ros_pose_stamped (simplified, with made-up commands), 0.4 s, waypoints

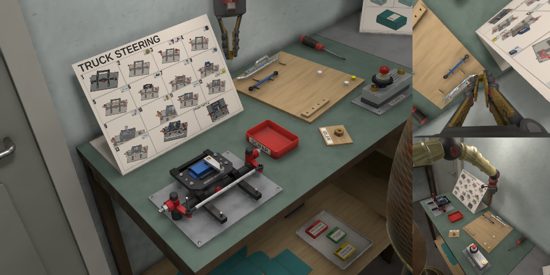R 798 69 1015, 0 0 -100, 48 88 0, 11. Base. Camera -200 773 1621, 68 -40 -61, -55 -83 -7
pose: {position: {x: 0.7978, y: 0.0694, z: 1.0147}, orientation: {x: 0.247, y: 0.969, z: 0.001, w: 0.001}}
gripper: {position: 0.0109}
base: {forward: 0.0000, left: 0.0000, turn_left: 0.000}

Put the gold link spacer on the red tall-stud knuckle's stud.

pose: {position: {x: 0.7138, y: 0.0865, z: 1.0495}, orientation: {x: 0.247, y: 0.969, z: -0.001, w: -0.002}}
gripper: {position: 0.0090}
base: {forward: 0.0002, left: 0.0000, turn_left: 0.000}
